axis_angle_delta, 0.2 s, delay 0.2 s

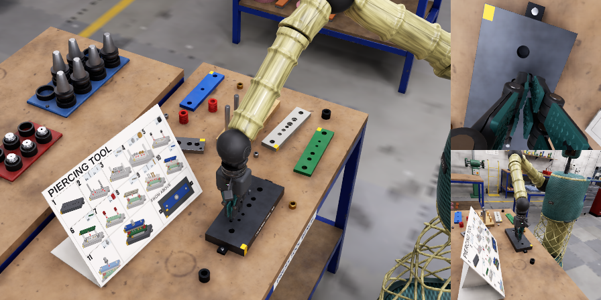R 753 108 70, -1 0 -100, 93 -38 -1, 7. Base. Camera 651 1275 1387, 8 -73 -68, -99 -10 0

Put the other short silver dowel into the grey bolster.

position: 0.0 -0.1 -0.8; gripper: 0.0
base: 0.0 0.0 0.0
